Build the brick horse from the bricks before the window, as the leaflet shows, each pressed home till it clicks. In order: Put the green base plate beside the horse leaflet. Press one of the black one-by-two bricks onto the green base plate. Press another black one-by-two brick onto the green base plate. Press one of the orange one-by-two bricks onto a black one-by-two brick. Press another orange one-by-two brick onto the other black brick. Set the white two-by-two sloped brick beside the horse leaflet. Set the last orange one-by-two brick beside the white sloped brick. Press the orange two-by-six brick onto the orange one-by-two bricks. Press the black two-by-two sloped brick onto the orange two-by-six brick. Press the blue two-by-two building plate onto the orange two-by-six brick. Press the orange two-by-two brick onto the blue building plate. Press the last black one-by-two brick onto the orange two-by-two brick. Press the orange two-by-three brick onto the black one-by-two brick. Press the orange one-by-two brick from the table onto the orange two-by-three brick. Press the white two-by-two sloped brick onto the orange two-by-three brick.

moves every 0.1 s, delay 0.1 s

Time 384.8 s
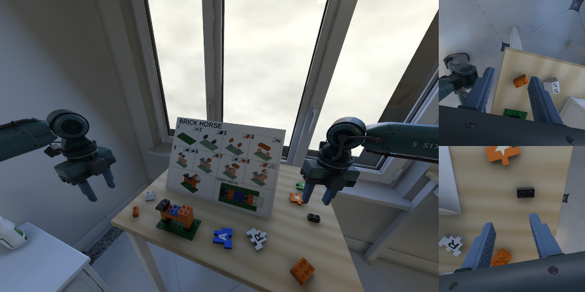C528 R575589324499600500598501481046e622523267 L413583330500600500534500594046e373538268

R513531501500511499500
R505524501500505500500
R501514500500502500500e499501502
hold
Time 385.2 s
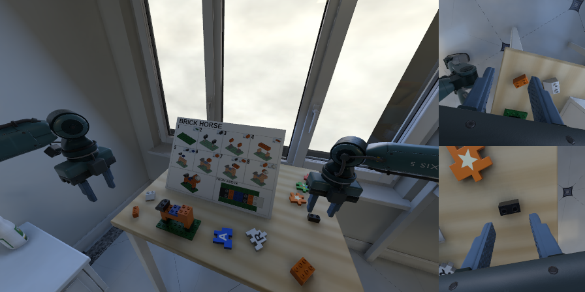C528 R579600324500600500595500470046e623527267 L413583330500600500534500594046e373538268

hold
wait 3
R499499500
hold
hold
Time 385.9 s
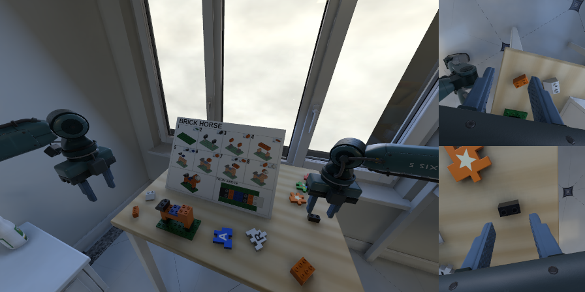C528 R578599324500600500595500470046e623526267 L413583330500600500534500594046e374538268

hold
R501510505500501500500
R502519509
R501524507
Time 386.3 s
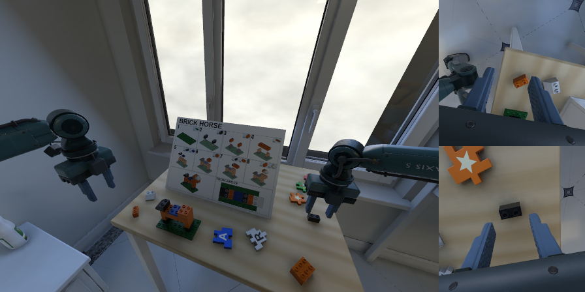C528 R579604326500600500595500469046e622527269 L413583330500600500534500594046e374538268

R500521503e500516506
R500515500
R501509500
R500503500
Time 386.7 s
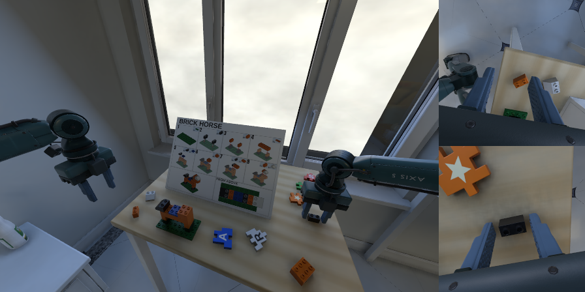C528 R579610327500600500595500469046e622532271 L413583330500600500534500594046e373538268

hold
hold
hold
R500500500500500500460
R500500500500500500460
